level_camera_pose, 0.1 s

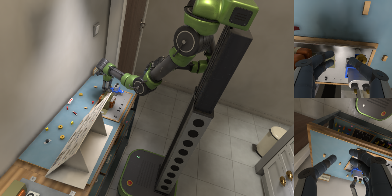R 166 878 1311, -33 94 9, 15 14 -98, 29, tips 0 -24 145, 12 22 146, -12 22 147. L -79 942 1199, 10 99 -2, 25 0 97, 33, tips 0 22 144, 12 -29 146, -12 -28 147. Base. Camera 1021, 13 62 77, 98 -21 0
R541720578467594509515514402029t500500500i500500500m500500500 L480736550510599498525500597033t500500500i500500500m500500500 B500500500

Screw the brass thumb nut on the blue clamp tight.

R542720578467594509515514402029i500501501m500501501 L477736555500600500525500597042t500509502
